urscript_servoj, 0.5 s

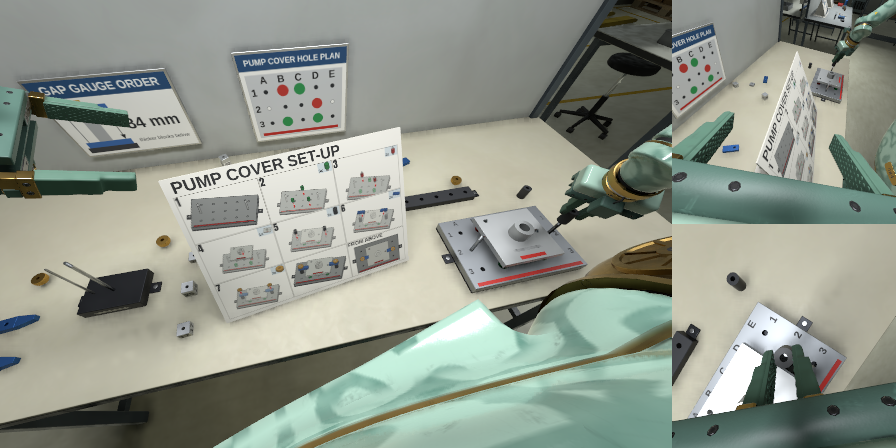R joints 33 125 -77 116 -113 32 65, 210 -644 969, 19 -29 -94, -86 -51 -1, 20. L joints 71 48 -48 106 -84 75 -63, 469 89 1199, 5 -90 -44, -100 -1 -9, 110. Torso joints 363. Base. Camera 123 -33 1390, 53 -26 -80, -44 -90 0
servoj([0.5708, 2.1737, -1.3501, 2.0233, -1.9688, 0.5634, 1.1367]) # right
rq_move(210) # right
servoj([1.2466, 0.8293, -0.8354, 1.8578, -1.4748, 1.3033, -1.1043]) # left
rq_move(0) # left
set_torso([0.363])
set_base([0.000, 0.000, 0.0000])

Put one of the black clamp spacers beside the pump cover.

servoj([0.5942, 2.0854, -1.4157, 1.9879, -2.1173, 0.5489, 1.2609]) # right
rq_move(255) # right
set_base([0.000, 0.000, -0.0001])
